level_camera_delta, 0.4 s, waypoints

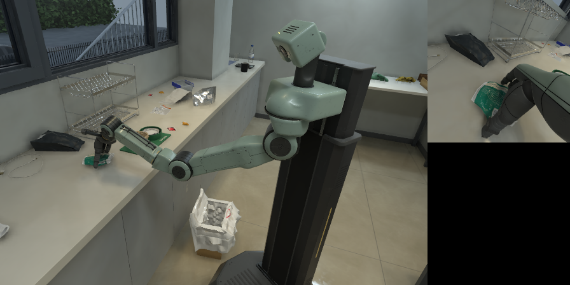R -525 697 1125, -32 94 -10, -27 0 96, 82, tips 19 -13 147, 19 125 148, 8 53 89, -14 49 79. Base. Camera 1534, 2 47 88, 100 -4 0

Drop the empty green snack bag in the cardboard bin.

R500510500500500500499t500500500i500501501m500500499r500500499 B500500500
